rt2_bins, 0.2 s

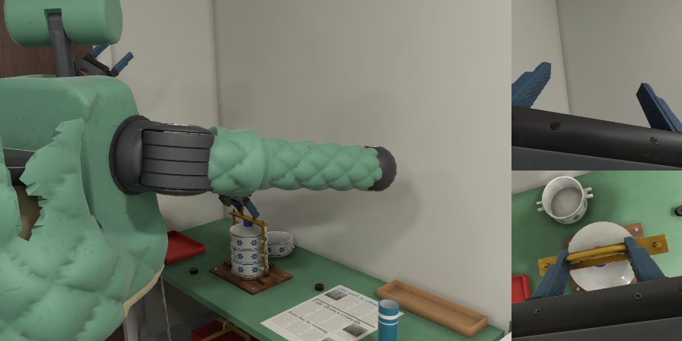R 721 -35 223, 54 -23 -81, -39 -92 0, 67. L 655 376 732, 71 -36 60, -20 -93 -32, 110. Camera -752 -838 819, 85 45 -27, 45 -89 -3

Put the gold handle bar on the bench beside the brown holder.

0 128 128 132 128 127 128 121 128 128 128 128 128 128 0
